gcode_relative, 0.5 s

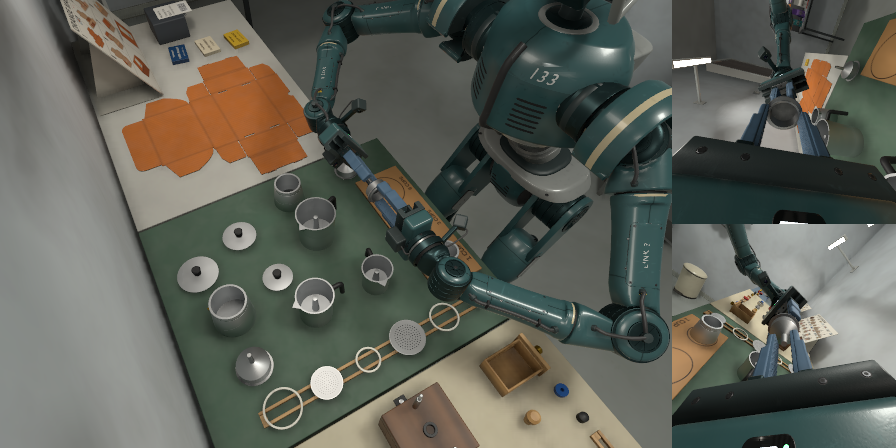R 402 -40 994, 1 100 0, 57 -1 82, 18. L 402 19 993, 0 -100 -1, 0 1 -100, 42. Base. Camera 750 447 1674, -28 -50 -82, -87 49 0

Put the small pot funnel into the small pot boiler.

T1 G91 G1 X-0.5 Y-16.8 Z-0.5 A-0.3 B-0.1 C0.0 S26.5
T2 G91 G1 X0.5 Y9.8 Z-0.1 A0.0 B0.0 C0.0 S33.8
